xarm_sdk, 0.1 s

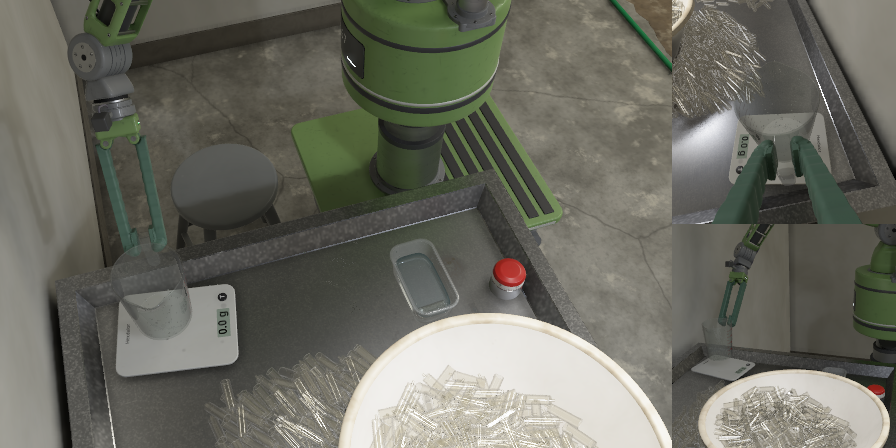R 688 344 185, 4 62 -78, 100 -7 0, 18. Camera 589 1149 1226, -18 -57 -80, -95 30 -1
arm.set_servo_cartesian([688.1, 343.9, 185.2, -179.8, -38.5, 86.1])
arm.set_gripper_position(109)

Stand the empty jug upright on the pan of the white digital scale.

arm.set_servo_cartesian([689.9, 346.1, 158.0, -180.3, -39.6, 86.2])
arm.set_gripper_position(1)
